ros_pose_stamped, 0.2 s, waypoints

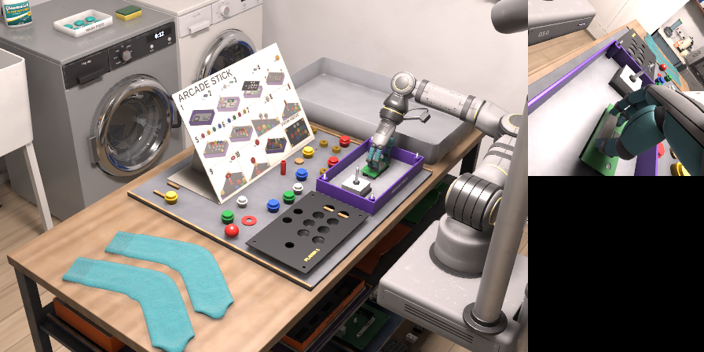R 378 -172 47, 0 -2 -100, 7 100 -2, 31, tips 13 18 104, 18 64 105, 3 58 105. Base. Camera -302 1236 1023, 50 -66 -55, -79 -61 1
pose: {position: {x: 0.3783, y: -0.1722, z: 0.0468}, orientation: {x: -0.034, y: -0.999, z: 0.010, w: 0.002}}
gripper: {position: 0.0309}
thumb: {thumb_x: 0.0127, thumb_y: 0.0178, thumb_z: 0.1041}
index: {index_x: 0.0183, index_y: 0.0642, index_z: 0.1054}
middle: {middle_x: 0.0030, middle_y: 0.0585, middle_z: 0.1047}
base: {forward: 0.0000, left: 0.0000, turn_left: 0.000}

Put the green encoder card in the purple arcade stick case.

pose: {position: {x: 0.3783, y: -0.1732, z: 0.0396}, orientation: {x: -0.035, y: -0.999, z: 0.010, w: 0.002}}
gripper: {position: 0.0162}
thumb: {thumb_x: 0.0158, thumb_y: 0.0382, thumb_z: 0.0983}
index: {index_x: 0.0170, index_y: 0.0463, index_z: 0.1012}
middle: {middle_x: 0.0034, middle_y: 0.0566, middle_z: 0.1043}
base: {forward: 0.0001, left: 0.0000, turn_left: 0.000}
